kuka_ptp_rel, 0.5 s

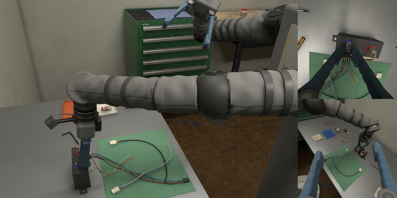R joints 55 52 -17 143 -121 93 -30, 412 -111 437, 49 72 -50, 87 -34 37, 124. L joints 86 -3 -106 29 -109 88 20, 729 60 92, 12 3 -99, 23 -97 0, 20. Camera 563 647 661, -5 -86 -51, -100 5 1

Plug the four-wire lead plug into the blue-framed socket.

R: PTP_REL {A1 -0.05, A2 0.03, A3 0.06, A4 0.00, A5 0.04, A6 -0.02, A7 -0.03}
L: PTP_REL {A1 2.44, A2 1.46, A3 1.06, A4 3.24, A5 -1.36, A6 2.58, A7 29.57}
L: GRIP(0.0)
